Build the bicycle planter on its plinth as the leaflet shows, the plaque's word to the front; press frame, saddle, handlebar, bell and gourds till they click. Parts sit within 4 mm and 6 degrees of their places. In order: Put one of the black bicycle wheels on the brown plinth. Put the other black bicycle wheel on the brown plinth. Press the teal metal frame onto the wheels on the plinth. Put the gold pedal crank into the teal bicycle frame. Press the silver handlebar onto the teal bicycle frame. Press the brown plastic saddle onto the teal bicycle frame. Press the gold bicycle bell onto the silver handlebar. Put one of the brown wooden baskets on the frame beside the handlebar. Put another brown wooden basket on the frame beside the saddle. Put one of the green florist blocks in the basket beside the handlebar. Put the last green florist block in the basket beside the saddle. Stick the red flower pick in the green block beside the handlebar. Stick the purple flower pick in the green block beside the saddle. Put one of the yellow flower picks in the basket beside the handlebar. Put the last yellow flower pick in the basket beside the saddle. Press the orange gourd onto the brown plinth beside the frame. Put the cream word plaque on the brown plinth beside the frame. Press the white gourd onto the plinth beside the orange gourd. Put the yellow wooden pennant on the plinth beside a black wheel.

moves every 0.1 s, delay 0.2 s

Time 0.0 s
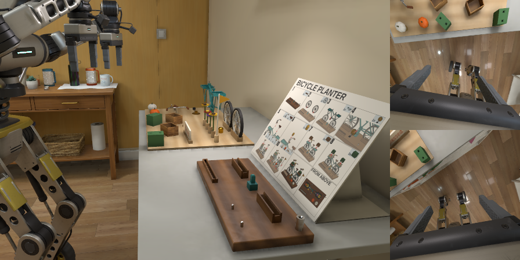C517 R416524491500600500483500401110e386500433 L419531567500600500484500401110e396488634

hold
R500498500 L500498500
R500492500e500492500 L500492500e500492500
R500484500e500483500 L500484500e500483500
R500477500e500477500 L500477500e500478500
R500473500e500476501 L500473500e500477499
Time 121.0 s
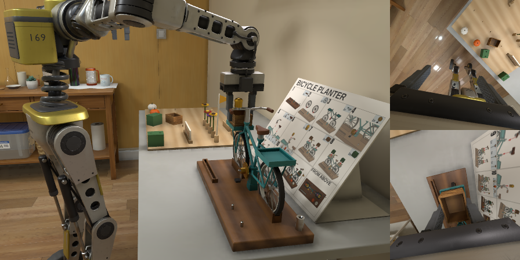C517 R533555458500600501599500516048e469482429 L417505618500600500564500423110e351463645

R500501500500500500500
hold
R500497500
R500490500
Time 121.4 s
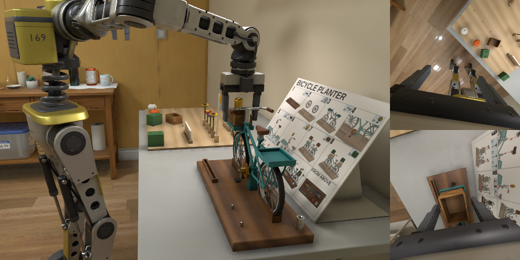C517 R533555458500600501599500516074e469483429 L417505618500600500564500423110e351463645

R500482500
R500475500
R500472500
R500473500
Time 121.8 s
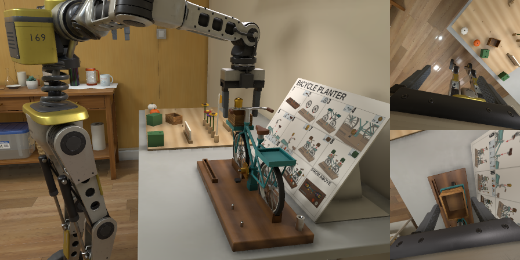C517 R533551458500600501599500516074e468482429 L417505618500600500564500423110e351463645

R500478500
R500488500
hold
hold
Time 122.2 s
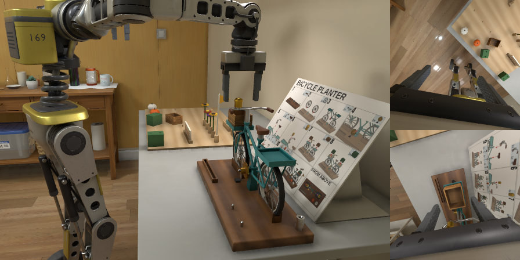C517 R533540458500600501599500516074e467481428 L417505618500600500564500423110e351463645

hold
hold
R493505515501504500536
R486509531502508500500
R481511542502510501500
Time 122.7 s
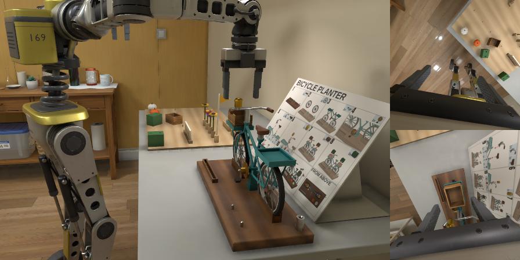C517 R532539458500600501599500515075e467481428 L417505618500600500564500423110e351463645

R479512546502511500500
R477513548503511500500
R477513548504511500500
R477513549504512500500
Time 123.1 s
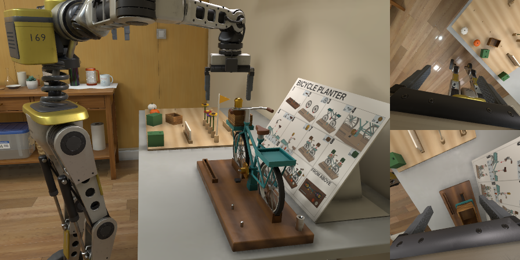C517 R524544477500600504600500500110e469482429 L417505618500600500564500423110e351463645

R478513549503512500500
R478513549503512500500
R478513548503512500500
R478513548503512500500
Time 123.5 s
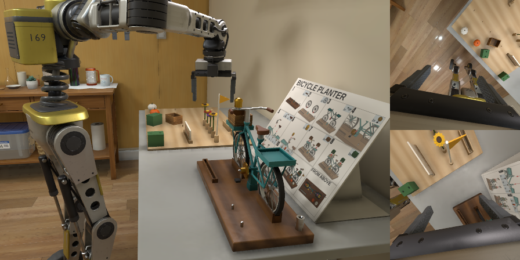C517 R515550498502600508599500483110e474486433 L417505618500600500564500423110e351463645

R478513548503511499500
R478513548503511499500e520521529
R478513548503512499500
R478512548503512499500
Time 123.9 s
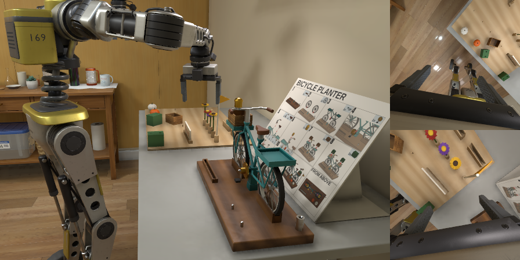C517 R506556518504599511594500467110e482496442 L417505618500600500564500423110e351463645

R478513548503512499500
R478513548503512499500
R478513547503512499500
R478513547503512499500
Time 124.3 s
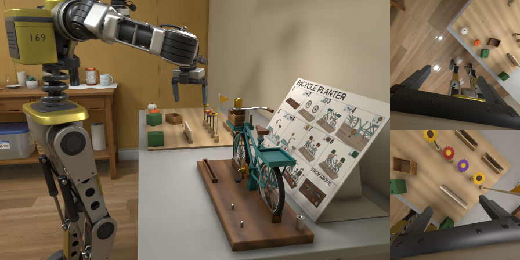C517 R497561539508599514587500451110e490506457 L417505618500600500564500423110e351463645

R478512548503512499500
R479512548503511498500e499519552
R479512548502511498500e496516551
R478513548502512498500e491516552
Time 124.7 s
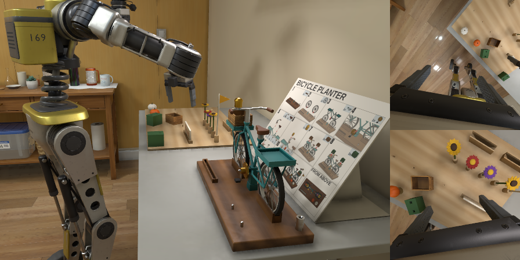C517 R489566557512598516578500438110e493517477 L417505618500600500564500423110e351463645

R478513546503512498500
R481511541502510498500
R485509534502508499500
R491505520
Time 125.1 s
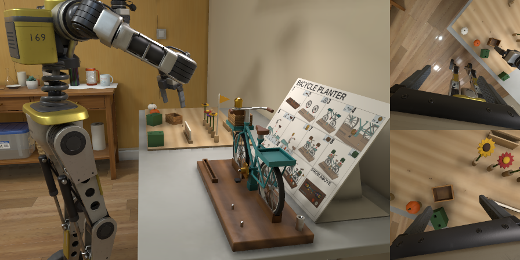C517 R479572580519597516565500424110e490524500 L417505618500600500564500423110e351463645

hold
R500500500500500499500
hold
R500500501500500500500
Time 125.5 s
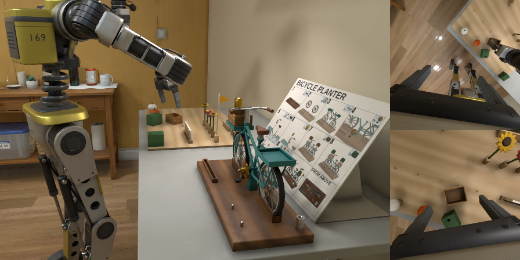C517 R476574587520597516560500420110e486526510 L417505618500600500564500423110e351463645

hold
R501502500500500500480
R503513501
R505526503500500501500
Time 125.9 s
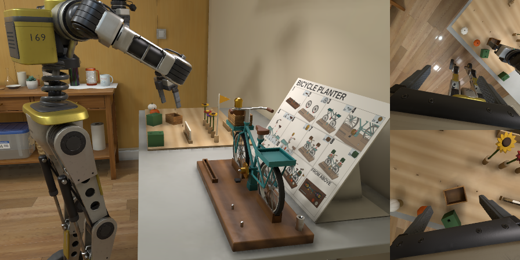C517 R476574587521597516560500420105e486526510 L417505618500600500564500423110e351463645

R506532505501500501500
R506531505
R505526504
R504518503
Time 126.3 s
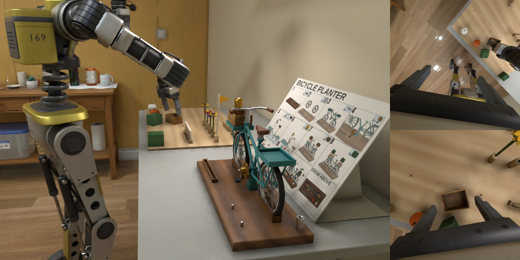C517 R478585589520597516560501420090e484529510 L417505618500600500564500423110e351463645

R502509502
hold
R500500500
R500500500500500500460
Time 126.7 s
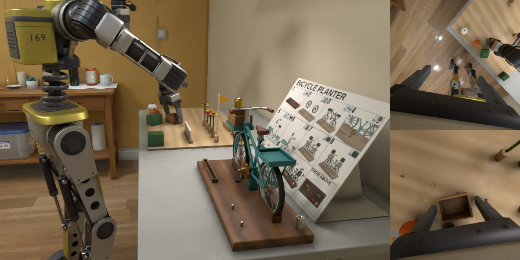C517 R480592590520597516560501420090e482532510 L417505618500600500564500423110e351463645

R500500500500500500460
R500500500500500500460
R500500500500500500490
R500499500500500500490e503497501
R500496500500500500490
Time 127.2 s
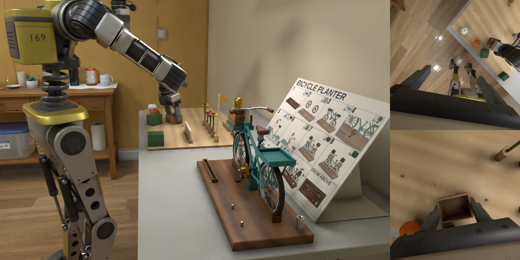C517 R480592590520597516560501420065e482532510 L417505618500600500564500423110e351463645

R500491500
R500488500
R500487500
R500491500
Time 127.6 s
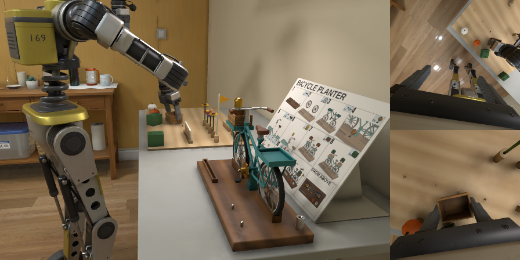C517 R480589590520597516560501420065e483531510 L417505618500600500564500423110e351463644

hold
hold
R500500500
R501499498
R505494486500501500500
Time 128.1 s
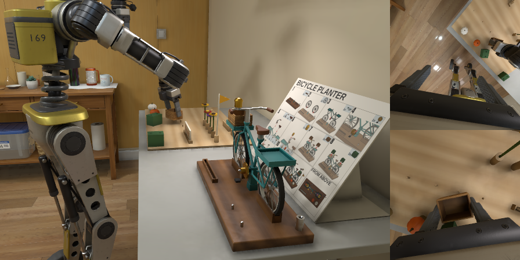C517 R480586590520597516560501420065e484530510 L417505618500600500564500423110e351463644

R510488471500502500500
R514482459500503500500
R516479453500504500500
R517478450499504500500e514483453
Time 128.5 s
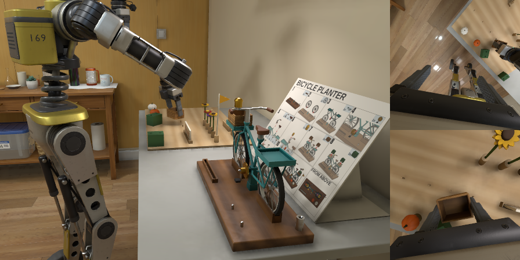C517 R483583581521597516559501419065e486529504 L417505618500600500564500423110e351463644

R518479450499504500500
R518478450499504500500
R517478449499504500500
R517478449500504500500
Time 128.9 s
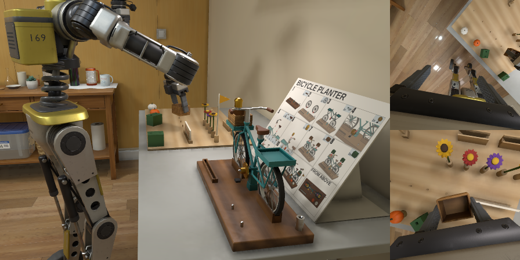C517 R489573560522596515554501416065e491523484 L417505618500600500564500423110e351463644

R518479450500504501500
R518478450499504501500
R518478450499503500500
R517478451500503500500
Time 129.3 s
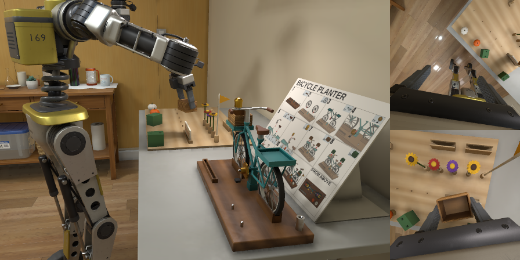C517 R496565541522597514550501413065e490512462 L417505618500600500564500423110e351463644

R517478450500504500500
R518478450500504500500
R518479450499504500500
R517478450499504500500
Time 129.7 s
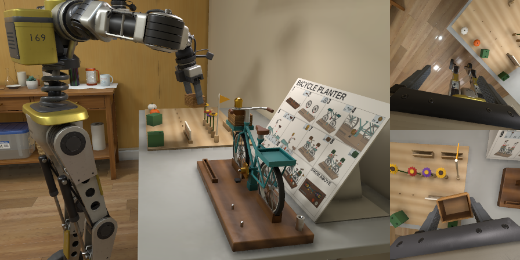C517 R503554517523597512544501410065e482497442 L417505618500600500564500423110e351463644

R517478450500504500500e463465474
R518478450500504500500
R518478450500504500500
R518478450499504500500
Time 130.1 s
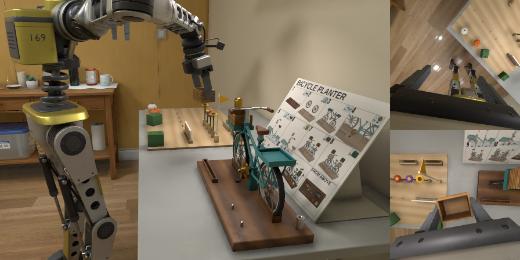C517 R511545496524597511539501408065e467480428 L417505618500600500564500423110e351463645

R518478450499503500500
R517479450500503500500
R517479450500504500500e480495494
R518480450499504500500
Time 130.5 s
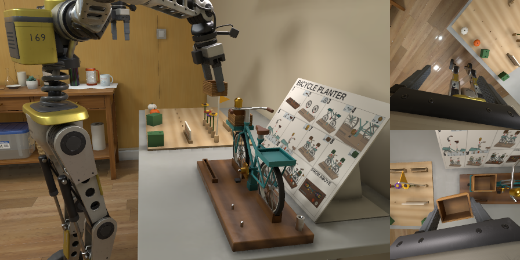C517 R518535474524597510535501406065e453470422 L417505618500600500564500423110e351463645

R518483449499504500500
R518489447499504500500
R519495446500504500500
R519501446500504500500
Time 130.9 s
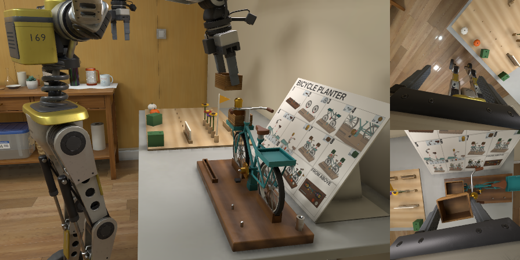C517 R525527453524597509529501404065e446468420 L417505618500600500564500423110e351463645

R519506447499504500500
R519514448499504500500
R518521450500504500500
R518525451499504499500
